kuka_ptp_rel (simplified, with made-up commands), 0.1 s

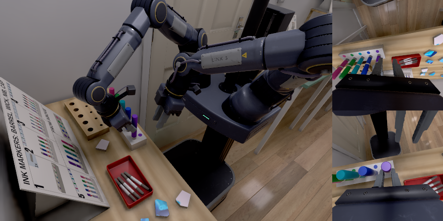R joints -20 66 -11 60 4 89 26, 486 -35 103, -54 8 -84, 16 99 -1, 19. L joints 7 41 47 118 -73 52 67, 418 28 148, 29 -11 -95, 33 95 0, 28. Torso joints 531. Base. Camera 760 401 631, -54 -54 -65, -77 62 12

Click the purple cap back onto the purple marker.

R: PTP_REL {A1 0.12, A2 0.22, A3 -0.01, A4 0.12, A5 -0.03, A6 -0.34, A7 -0.11}
R: GRIP(0.0)
